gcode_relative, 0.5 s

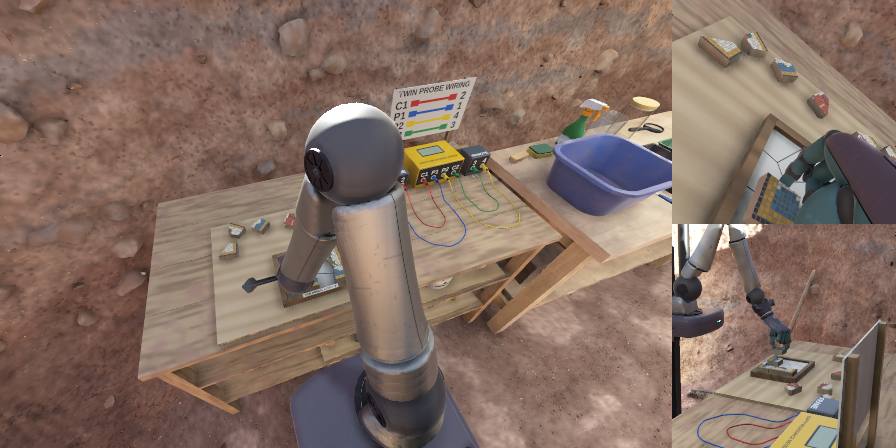R 434 112 84, 0 0 -100, 100 -5 0, 24, tips 14 20 124, 15 72 125, 6 45 63, -10 43 56, -22 42 51. Base. Camera 15 128 784, 62 -23 -75, -34 -94 0

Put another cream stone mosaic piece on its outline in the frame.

G91 G1 X1.7 Y0.5 Z-15.0 A-0.1 B0.0 C0.5 S8.2
